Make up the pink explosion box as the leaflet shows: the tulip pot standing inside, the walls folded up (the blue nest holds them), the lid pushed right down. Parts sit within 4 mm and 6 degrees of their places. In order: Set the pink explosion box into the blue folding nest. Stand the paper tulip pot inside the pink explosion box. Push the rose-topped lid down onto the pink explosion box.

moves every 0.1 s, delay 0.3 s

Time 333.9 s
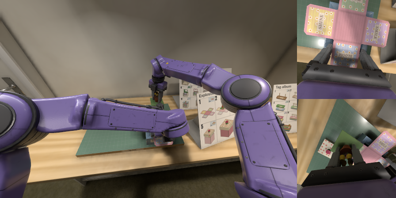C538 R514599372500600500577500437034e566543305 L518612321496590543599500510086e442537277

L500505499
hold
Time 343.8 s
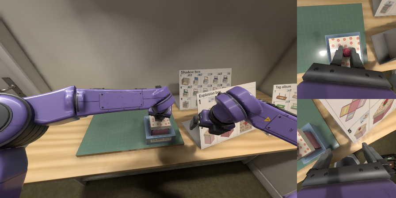C538 R562597316508594533597500476094e630573266 L516602340508588546598500482026e436540280

L500508500
L500507500
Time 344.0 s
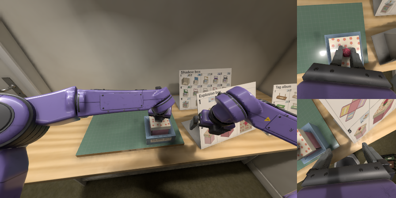C538 R562597316508594533597500476094e630573266 L516603340508588546598500482026e436541280

L500507500
L500507500
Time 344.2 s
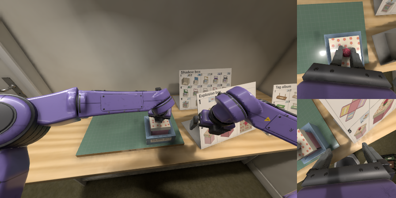C538 R562597316508594533597500476094e630573266 L516605340508588546598500482026e436541280

L500508500
L500508500
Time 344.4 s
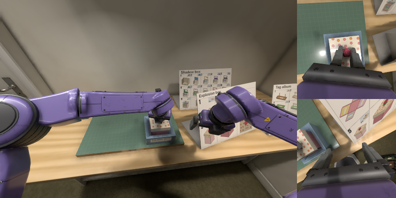C538 R562597316508594533597500476094e630573266 L516606340508588546598500482026e436542281

L500507500
L499505500
